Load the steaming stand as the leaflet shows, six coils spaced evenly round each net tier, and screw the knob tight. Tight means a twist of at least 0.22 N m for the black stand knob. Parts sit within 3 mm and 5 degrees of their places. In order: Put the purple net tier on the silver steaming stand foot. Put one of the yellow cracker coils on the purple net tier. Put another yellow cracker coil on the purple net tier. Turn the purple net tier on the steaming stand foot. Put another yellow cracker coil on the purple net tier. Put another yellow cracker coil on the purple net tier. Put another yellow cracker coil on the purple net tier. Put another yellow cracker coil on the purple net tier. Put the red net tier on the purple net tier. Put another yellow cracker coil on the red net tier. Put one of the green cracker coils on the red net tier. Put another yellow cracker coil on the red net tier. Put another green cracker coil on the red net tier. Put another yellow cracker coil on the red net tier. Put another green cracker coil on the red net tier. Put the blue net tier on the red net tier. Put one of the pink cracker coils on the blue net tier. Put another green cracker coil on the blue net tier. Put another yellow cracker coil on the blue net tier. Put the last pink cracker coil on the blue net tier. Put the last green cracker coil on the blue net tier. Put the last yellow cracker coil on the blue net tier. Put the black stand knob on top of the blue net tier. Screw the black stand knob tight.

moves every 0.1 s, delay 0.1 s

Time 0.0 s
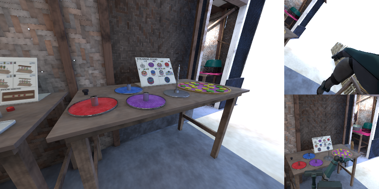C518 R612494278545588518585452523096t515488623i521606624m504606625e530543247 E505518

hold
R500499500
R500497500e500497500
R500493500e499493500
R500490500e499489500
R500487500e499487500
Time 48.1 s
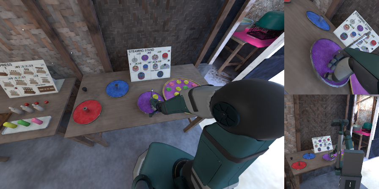C553 R523663340500600500475500597016t515528625i521558626m504559626e545534270 E524553

R501507498t500506500i500493500m500494500
R506507500499501499500t500505500m500494500
R513507501499503499500t500504500
R520507505498506500500t500505500
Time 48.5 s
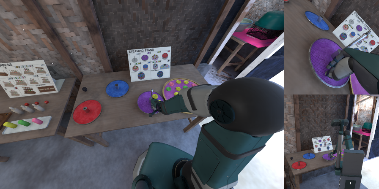C553 R523663341500600502476498597003t515534624i521553626m504552626e544534272 E524553

R524507510498507500500t500505500
R525506514499506499500t500505500
R522507519500505499500t499506500
R519507523500505499500t499504499i500499500
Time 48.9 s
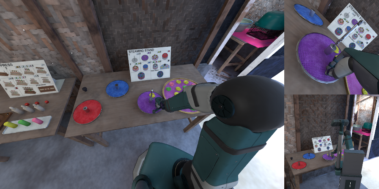C552 R532663346499600500485500599000t515535625i521550626m504550626e547535274 E524553

R516507525500504500500t501510497i500497499m500498499
R512507526500503500500t502512497i500496499
R508507527501502500500t504516496i499495498m501497499
R504507524t506512497i499498499m501499499
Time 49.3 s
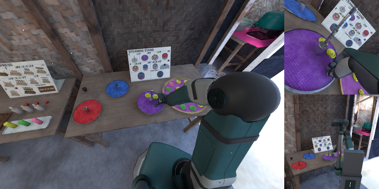C552 R537663356500600499490501600000t509538625i521546624m504549625e548537279 E524553

R501506519501501500500
R500506511t507510497
R500505504i500496498m500494498
R500499500t506507498i500497499m500495499
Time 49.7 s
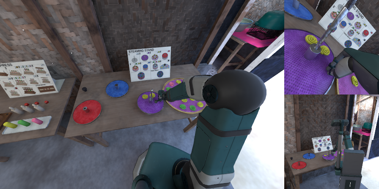C553 R538663362500600499491501600000t509540624i520546624m505551625e548539283 E524553

R499492500
R499487501i500501500m500498499
R500486500i500500499
R501492500t505509497i500499499m500498498
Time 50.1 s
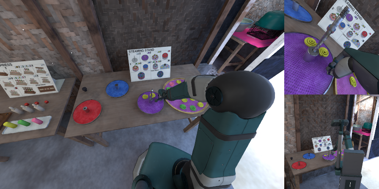C553 R538660362500600500491500600000t511540624i521546624m504550626e549538280 E524553

Rt505510497i500497499m500497498
Rt505510497
hold
R500498500t504509497
R501491501t504499500i500506501m500506500
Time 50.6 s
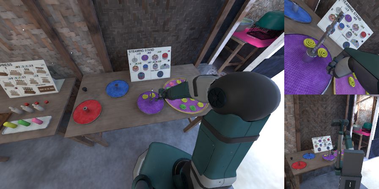C553 R538658362500600500491500600000t512542624i521547624m504550625e549537279 E524553

R505484503500501500500t503481502i502524503m500522502
R515486511500504500500t504472502i502534502m499533502
R526493519500506500500t501471500i499525500m500523499
R535502523500508500500i498517498m501514498
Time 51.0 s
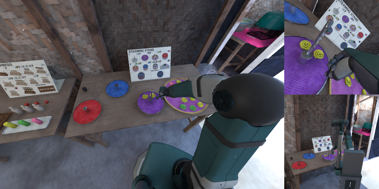C553 R541653364500600500494500600028t515526625i523568627m504571627e550536277 E524553

R540507524500509500500
R543508523500509500500
R545509521500509500500
R546509519501509500500
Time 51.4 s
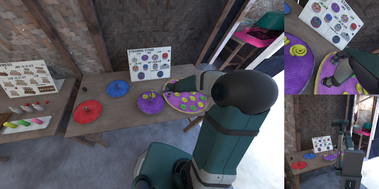C553 R556655374500600499507501600060t515509624i521585625m504584625e555540284 E524553

R546509517501508499500
R542509514501507499500
R536509510500506500500
R524510506500504500500
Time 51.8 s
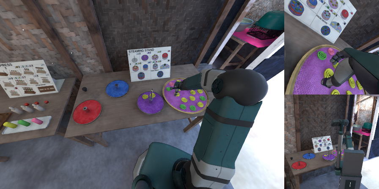C553 R575659382500600500519500598061t515509624i521585625m505585625e561545291 E524553

R513511503501502500500
R506507500
hold
R501500499500500500500
